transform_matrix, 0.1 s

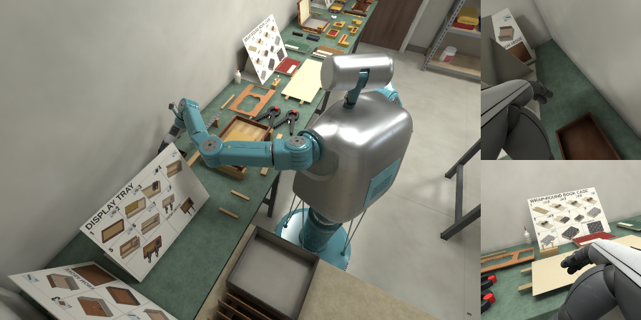R 407 -441 120, 22 78 -59, 98 -18 12, 96, tips 15 -12 123, 21 106 124, 4 106 125. L 588 518 94, 23 14 -96, 49 -87 -1, 96, tips 15 32 111, 21 -125 111, 4 -126 112. Base. Camera -282 761 1011, 52 -39 -76, -59 -80 1
right matrix: 0.009 0.976 0.216 0.407 0.598 -0.178 0.782 -0.441 0.802 0.122 -0.585 0.120; gripper: 0.096; thumb: 0.015 -0.012 0.123; index: 0.021 0.106 0.124; middle: 0.004 0.106 0.125
left matrix: 0.843 0.488 0.226 0.588 0.469 -0.873 0.135 0.518 0.263 -0.008 -0.965 0.094; gripper: 0.096; thumb: 0.015 0.032 0.111; index: 0.021 -0.125 0.111; middle: 0.004 -0.126 0.112
base: 0.000 0.000 0.000

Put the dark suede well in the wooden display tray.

right matrix: 0.009 0.976 0.216 0.407 0.597 -0.178 0.782 -0.441 0.802 0.122 -0.585 0.120
left matrix: 0.839 0.509 0.194 0.590 0.492 -0.861 0.132 0.520 0.234 -0.016 -0.972 0.074; index: 0.021 -0.126 0.111
